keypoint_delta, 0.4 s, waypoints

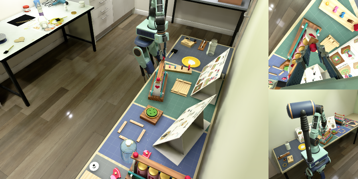R 238 914 1322, 15 96 -24, 86 0 52, 23. Base. Camera 1141, 1 70 72, 100 -1 0

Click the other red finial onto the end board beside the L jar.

R499503499522499510482499487 B500500500
